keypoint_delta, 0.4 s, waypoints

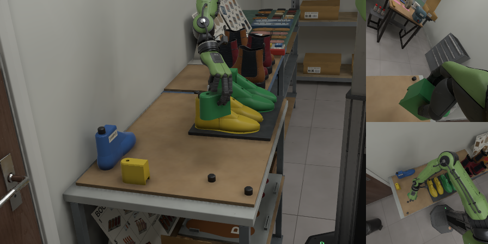R 72 508 1295, -17 98 -9, 47 0 -88, 39, tips 14 19 124, 23 73 125, 5 73 126, -11 43 56. Base. Camera 746, -3 41 91, 100 7 0

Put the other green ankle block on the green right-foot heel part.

R499501501507500488493500513t505546480i498475492m500476490r500500500 B500500387
